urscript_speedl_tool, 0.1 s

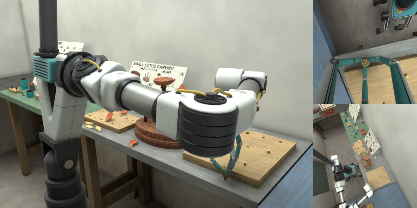R 206 492 808, 0 100 0, -6 0 100, 24, tips 0 -17 198, 16 10 199, -17 10 199. Base. Camera 543, -1 31 95, 100 4 0

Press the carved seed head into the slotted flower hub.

speedl(in_tool([0.000, 0.000, -0.033, 0.00, 0.00, 0.00]), a=5)
rq_move(241)
set_thumb([0.000, 0.000, 0.000])
set_index([0.000, 0.000, 0.000])
set_middle([0.000, 0.000, 0.000])
set_base([0.000, 0.000, 0.00])
